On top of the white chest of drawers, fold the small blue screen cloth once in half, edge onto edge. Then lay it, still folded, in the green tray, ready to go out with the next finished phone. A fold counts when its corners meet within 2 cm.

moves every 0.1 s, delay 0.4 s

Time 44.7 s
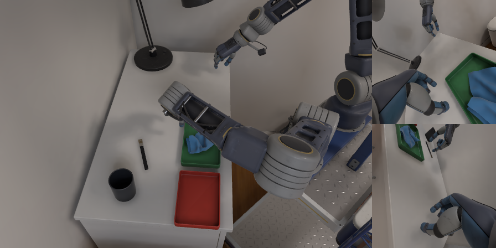C550 R535684479484596521409494459018t513518605i513560606m505536563r492534556e625588468 L497683410500600500500500400027t512488605i513433606m505463562r492466556e548623325

L513505493500517500500t500499500
L513505493500517499500i500501500
L512505493500517499500t500494499i500506499m500500499r500500499
L512504493500517500500t500499500i500501500m499500500r500501500e495507500
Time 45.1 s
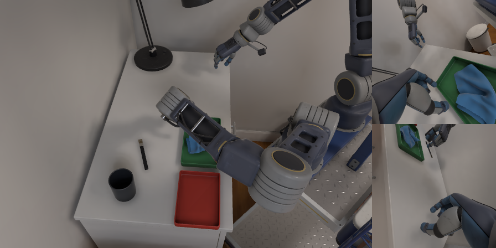C550 R535684479484596521409494459018t513518605i513560606m505536563r492534556e625588468 L502686406500600500475500403025t513487605i513434606m505463562r492466556e546630322

Re498499496 L511505494500516500500m500500501r500501500e495503502
L509507495500514500500m500500501r500500501e495499504
R501499499 L506511496500513500500r500499500e493501505
L504513498500511500500t500502500i500498500e492500506
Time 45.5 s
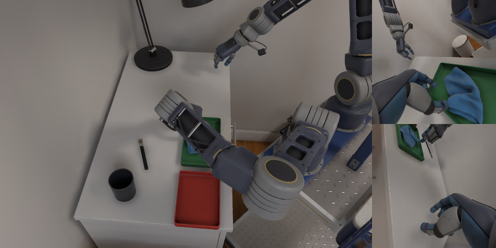C550 R535684479484596521409494459018t513518605i513560606m505536563r492534556e625588468 L507688404500600500451501413021t513484604i513438605m505463562r492466555e544636320

L502513499500506500500
L501510499500502500500t500504500i500496500
L501510500e498500502
L501509500e499496503
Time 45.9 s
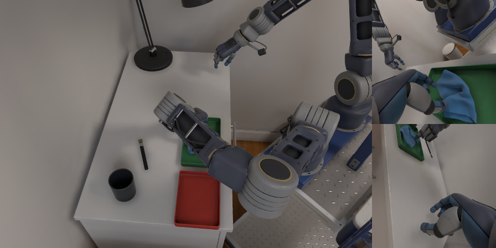C550 R535684479484596521409494459018t513518605i513560606m505536563r492534556e625587467 L510692402500600500434501425023t512485605i513436606m505464563r492466556e541637322

hold
L501501499
hold
L501501499500500500500t501501500
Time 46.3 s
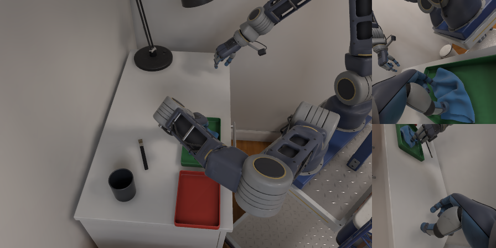C550 R535684479484596521409494459018t513518605i513560606m505536563r492534556e625587467 L510698402501600500431501427028t512489605i513432606m505464563r492466555e540637323

hold
L502500499500497500500
L502500498499494500500t501503500i500498500
L502501497500490500500t501503500
L502500496500488500500t501505500i500496500
L502500496500486500500t501505500
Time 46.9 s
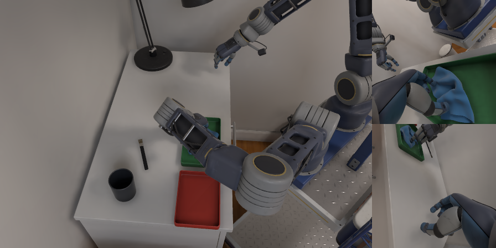C550 R535684479484596521409494459018t513518605i513560606m505536563r492534556e625587467 L510698402500600500431500427029t512489604i513432606m505464563r492466555e540636323

L502500496500485500500t501507500i500495500
L502500496500484500500
L502500496500484500500t501506500i500494500
L502500496500485500500t500502500
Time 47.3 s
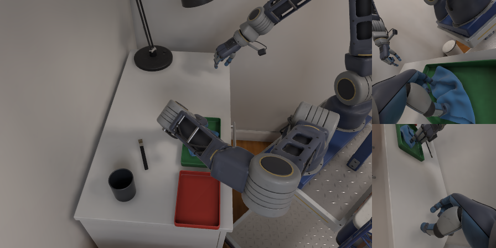C550 R535684479484596521409494459018t513518605i513560606m505536563r492534556e625587467 L510698401500600499441499419033t512492604i513430606m505464563r492466555e543634321

L502500496500485501500t500502500i500494499
L501500496500485501500t499501500i500495499
L501500496500486500500t499503500i500493499
L502500497500488500500t500503500
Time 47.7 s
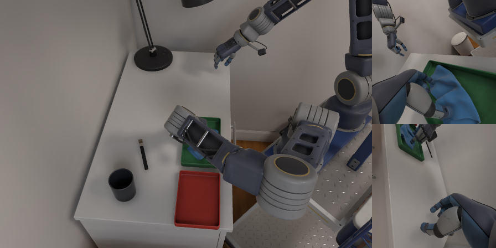C550 R535684479484596521409494459018t513518605i513560606m505536563r492534556e625587467 L511698399500600499461499408042t513499604i513424606m505464563r492466555e550631319

L502500497500489500500t500506500i500495499
L501501498500492500500
L501501498500495500500t500504500i500498500
L501500498500497501500i500499500
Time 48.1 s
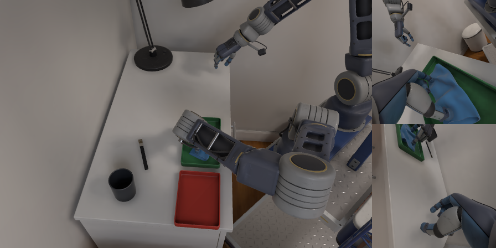C550 R535684479484596521409494459018t513518605i513560606m505536563r492534556e625587467 L511699398500600499482499402049t512502604i513417605m505464563r492466555e556627317

L501500499i500501500
L501500500500500500500t501501500
Li500502501
hold
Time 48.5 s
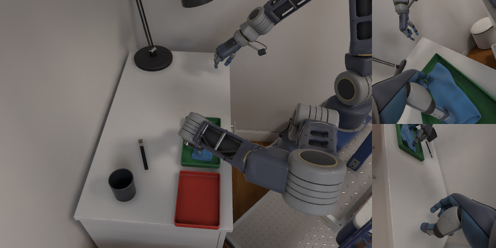C550 R535684479484596521409494459018t513518605i513560606m505536563r492534556e625587467 L511699397500600499494499400056t512507604i513413604m505464563r492466555e560624317

Lt501499500i500503501
hold
Lt501499500i500503500
Lt501498501i500503501
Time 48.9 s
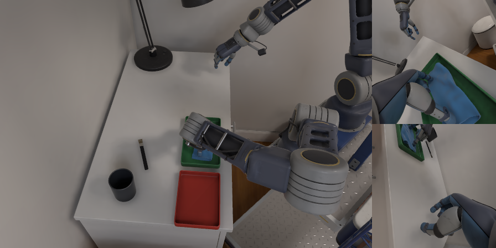C550 R535684479484596521409494459018t513518605i513560606m505536563r492534556e625587467 L511699397500600499495499400057t512508604i513413604m505464563r492466555e560623317

L501498499t501499501
L501490499i500504501
L501480500t500499500
L499474501t499500500i500499500
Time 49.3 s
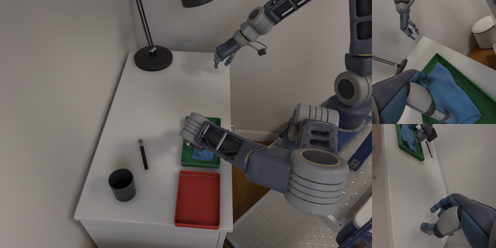C550 R535684479484596521409494459018t513518605i513560606m505536563r492534556e625587467 L511699397500600499495499400056t513508604i513414605m505464563r492466555e560624317

L496473503i500497500
L491475508501498500500i500497500
L485476514501494500500
L477477520500492500500
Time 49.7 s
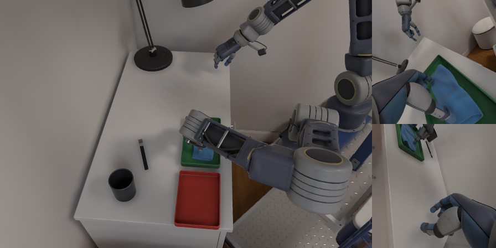C550 R535684479484596521409494459018t513518605i513560606m505536563r492534556e625587467 L511695397500600499495499400053t514506604i513419606m505464563r492466555e562622318

L471477524500491500500
L469477526501491500500
L471478526501491501500
L477482521501492501500
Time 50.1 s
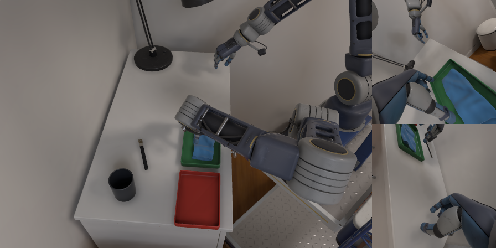C550 R535684479484596521409494459018t513518605i513560606m505536563r492534556e625587467 L507684401500600500499500400054t513507604i513416605m505464563r492466555e561618321

L484487514501494501500
L492493507
L498497502
L501499500500500500500
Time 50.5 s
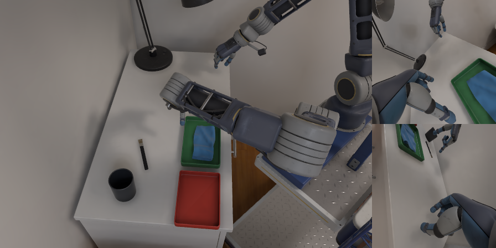C550 R535684479484596521409494459018t513518605i513560606m505536563r492534556e625587467 L494675412500600500512500401055t513507604i513415605m505464563r492466555e553611331

hold
hold
hold
hold
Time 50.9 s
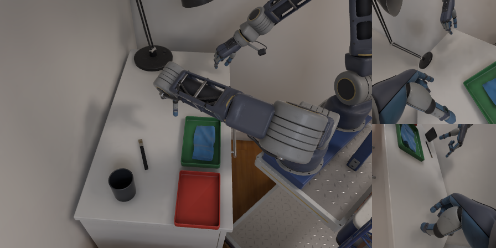C550 R535684479484596521409494459018t513518605i513560606m505536563r492534556e625587467 L490671416500600501518501402055t513507604i513415605m505464563r492466555e550609335

hold
hold
hold
hold
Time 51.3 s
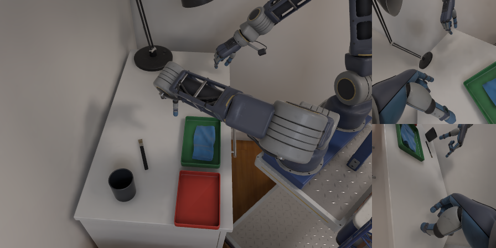C550 R535684479484596521409494459018t513518605i513560606m505536563r492534556e625587467 L490671416500600501518501402055t513507604i513415605m505464563r492466555e550609335

hold
hold
hold
hold
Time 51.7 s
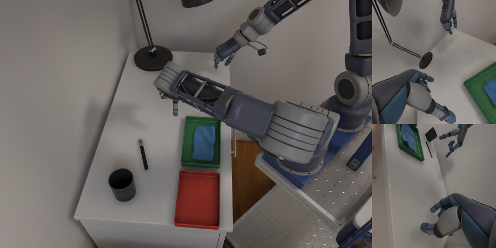C550 R535684479484596521409494459018t513518605i513560606m505536563r492534556e625587467 L490671416500600501518501402055t513507604i513415605m505464563r492466555e550609335

done
